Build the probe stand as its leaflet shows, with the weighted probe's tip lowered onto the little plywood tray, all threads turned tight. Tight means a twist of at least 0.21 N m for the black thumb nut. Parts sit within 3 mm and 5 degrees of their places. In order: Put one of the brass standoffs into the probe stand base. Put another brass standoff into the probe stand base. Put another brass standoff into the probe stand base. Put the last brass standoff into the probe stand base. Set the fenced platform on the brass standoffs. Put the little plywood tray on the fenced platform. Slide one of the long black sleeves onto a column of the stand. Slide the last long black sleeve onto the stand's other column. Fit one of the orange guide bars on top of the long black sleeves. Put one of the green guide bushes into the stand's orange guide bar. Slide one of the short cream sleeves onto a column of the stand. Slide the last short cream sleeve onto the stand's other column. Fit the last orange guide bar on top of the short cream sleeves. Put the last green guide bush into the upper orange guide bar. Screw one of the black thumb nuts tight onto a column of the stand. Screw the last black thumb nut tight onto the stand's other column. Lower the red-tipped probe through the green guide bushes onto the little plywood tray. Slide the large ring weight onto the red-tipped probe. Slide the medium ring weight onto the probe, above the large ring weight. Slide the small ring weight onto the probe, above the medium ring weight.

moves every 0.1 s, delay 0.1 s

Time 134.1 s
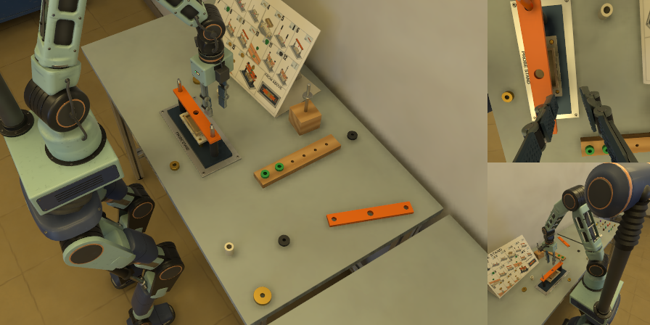C554 R481753481500600501568500574039e425621463

R547516467500464500500
R541517461500465499500
R535518454500468499500
R528518451500474499500
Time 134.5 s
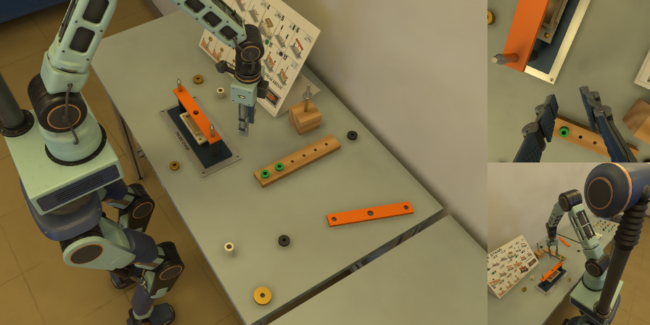C554 R501760465499600500522500598039e442629456

R521518453500483499500
R515517459500491499500
R508518473500496499500
R503517487
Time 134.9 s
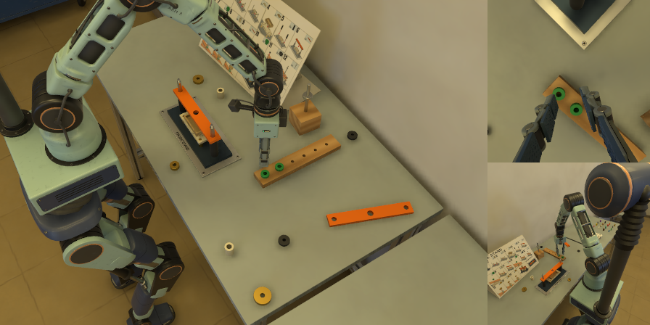C554 R510768446499600500499500600039e451635447

R500511497
hold
hold
hold
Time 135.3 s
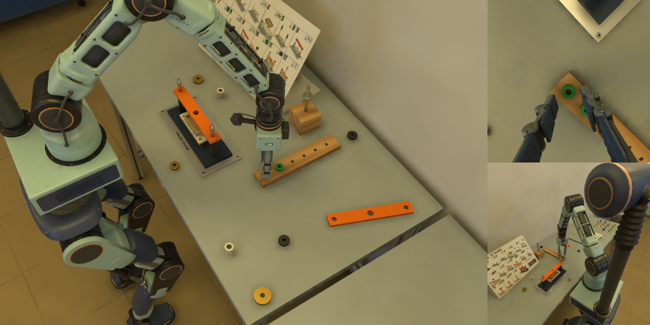C554 R510772444500600500499500600039e453636447

R500507500
R500514500
R500516500
R501513500
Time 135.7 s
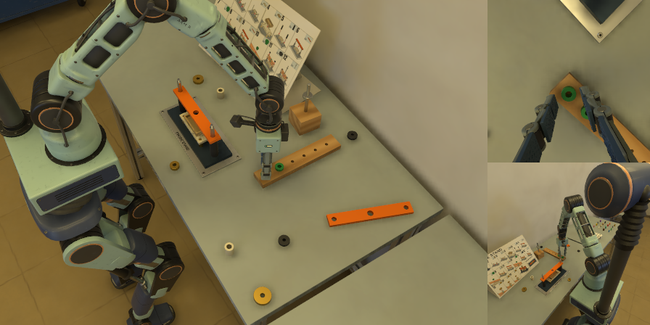C554 R510775444500600500499500600039e454638447

R500508500
hold
hold
R500499500500500500476
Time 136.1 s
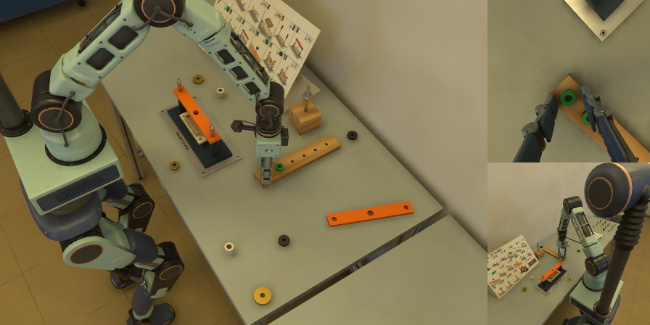C554 R510778445500600500499500600039e456640447

R500500500
hold
hold
hold
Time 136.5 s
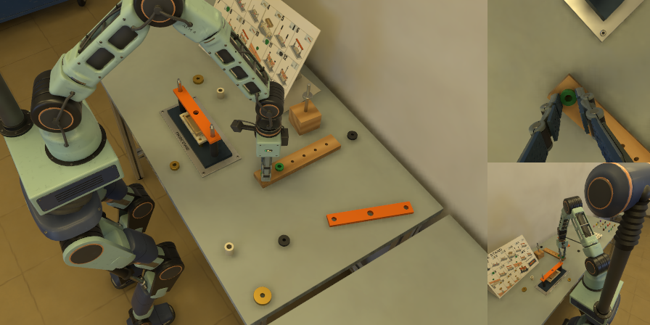C554 R510778444500600500499500600024e456640447

hold
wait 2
R500490500
R498479503
R492474512499500500500
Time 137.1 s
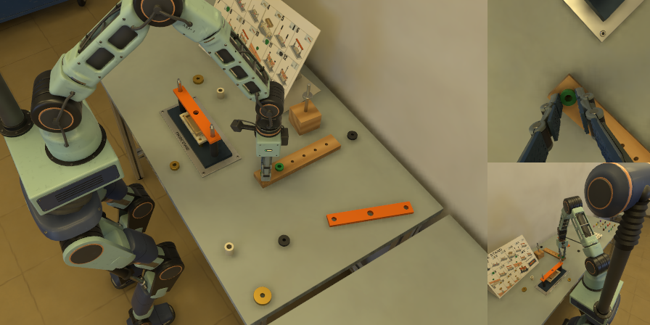C554 R510775445500600500499500600024e453637447

R486475523498500500500
R478475534497499500500
R471474540495500501500
R466475542494500501500
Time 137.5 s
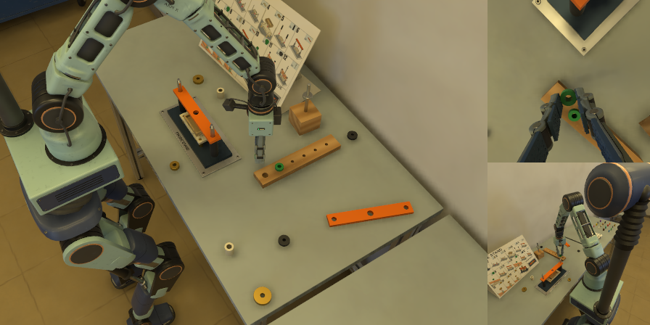C554 R504766454501600497498503600024e445631453

R463477539493500501500
R459479536493500500500
R455480535494500500500
R453482532494500501500
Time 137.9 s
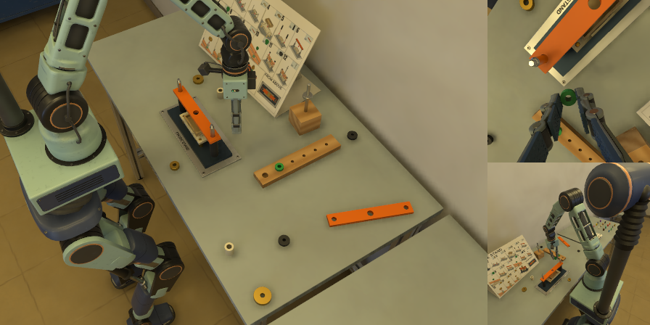C554 R485754473501599487499513599024e424621463

R451485528495500501500
R456490522496500501500
R465496515
R478505510
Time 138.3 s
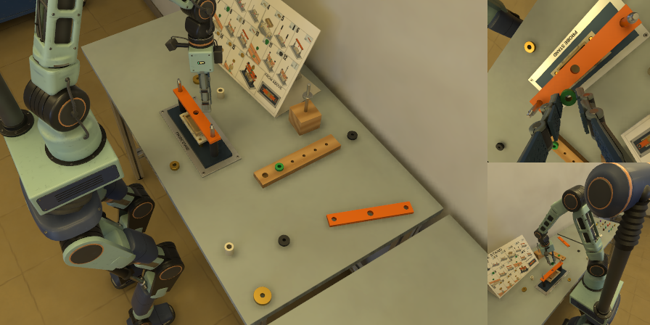C554 R465748484501598480499520598024e412617463

R490512504
R497511501
R499506500
R500502500
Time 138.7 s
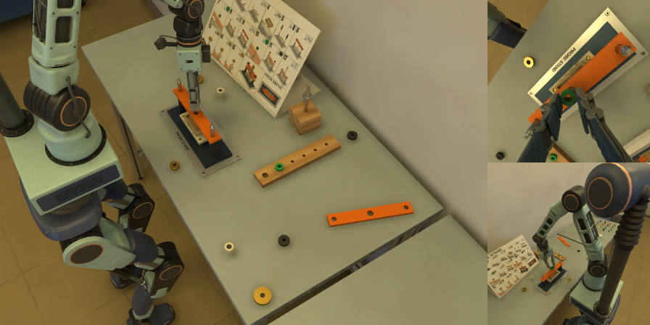C554 R461752486500598480499520598024e413618465

hold
hold
hold
R500502501499500500500
R501505502
